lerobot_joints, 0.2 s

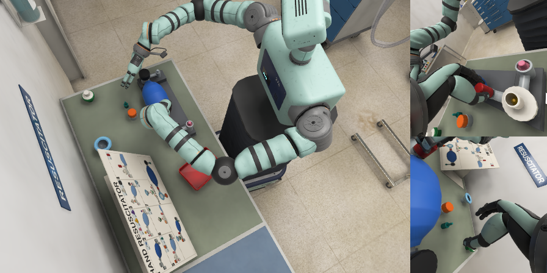R joints 40 55 -22 104 79 -60 -4, 584 -224 137, 43 2 -90, 56 78 28, 57, tips 12 5 104, 20 74 105, 5 74 105. L joints 77 23 -55 73 127 -93 -31, 478 -57 102, -1 0 -100, 45 90 -1, 17, tips 14 -25 104, 20 -54 105, 5 -54 105. Torso joints 236. Base. Camera 576 465 1156, -19 -34 -92, -95 30 8
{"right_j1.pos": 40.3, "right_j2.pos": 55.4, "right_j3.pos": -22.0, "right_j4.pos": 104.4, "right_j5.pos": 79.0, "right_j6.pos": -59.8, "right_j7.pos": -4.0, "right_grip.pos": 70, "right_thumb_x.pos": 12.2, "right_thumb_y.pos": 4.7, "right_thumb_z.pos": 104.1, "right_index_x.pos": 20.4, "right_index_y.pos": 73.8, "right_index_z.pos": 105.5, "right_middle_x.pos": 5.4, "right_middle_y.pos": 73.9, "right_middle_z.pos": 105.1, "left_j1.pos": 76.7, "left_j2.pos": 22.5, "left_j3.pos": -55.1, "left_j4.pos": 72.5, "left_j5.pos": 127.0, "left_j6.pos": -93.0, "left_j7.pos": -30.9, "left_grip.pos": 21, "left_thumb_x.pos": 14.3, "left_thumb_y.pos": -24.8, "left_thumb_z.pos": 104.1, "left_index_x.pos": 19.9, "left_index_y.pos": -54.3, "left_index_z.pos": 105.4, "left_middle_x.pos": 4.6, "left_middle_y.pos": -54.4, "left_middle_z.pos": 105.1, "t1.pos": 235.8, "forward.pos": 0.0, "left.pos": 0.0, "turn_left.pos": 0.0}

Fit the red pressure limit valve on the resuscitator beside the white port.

{"right_j1.pos": 40.3, "right_j2.pos": 55.4, "right_j3.pos": -22.0, "right_j4.pos": 104.5, "right_j5.pos": 79.1, "right_j6.pos": -59.8, "right_j7.pos": -4.0, "right_grip.pos": 71, "right_thumb_x.pos": 12.4, "right_thumb_y.pos": 4.4, "right_thumb_z.pos": 104.1, "right_index_x.pos": 20.4, "right_index_y.pos": 74.0, "right_index_z.pos": 105.5, "right_middle_x.pos": 5.4, "right_middle_y.pos": 74.0, "right_middle_z.pos": 105.1, "left_j1.pos": 81.1, "left_j2.pos": 15.5, "left_j3.pos": -55.5, "left_j4.pos": 58.2, "left_j5.pos": 140.1, "left_j6.pos": -110.6, "left_j7.pos": -46.8, "left_grip.pos": 3, "left_thumb_x.pos": 16.2, "left_thumb_y.pos": -41.5, "left_thumb_z.pos": 98.8, "left_index_x.pos": 18.1, "left_index_y.pos": -42.8, "left_index_z.pos": 101.7, "left_middle_x.pos": 5.3, "left_middle_y.pos": -44.3, "left_middle_z.pos": 100.6, "t1.pos": 235.7, "forward.pos": 0.1, "left.pos": 0.1, "turn_left.pos": 0.0}
